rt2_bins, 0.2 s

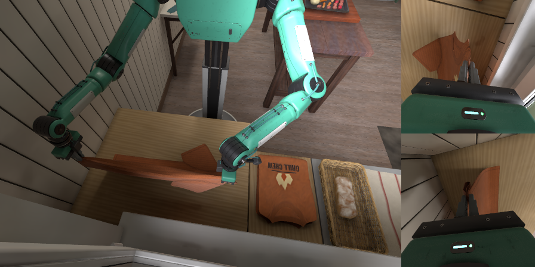R 724 -498 1100, 10 1 -99, -99 0 -10, 6. L 722 131 1100, 11 0 -99, 99 0 11, 4. Base. Camera 980 77 1871, -50 -9 -86, -16 99 -1

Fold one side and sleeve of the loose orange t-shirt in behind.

0 133 131 145 127 121 128 247 133 131 145 128 123 128 247 128 128 128
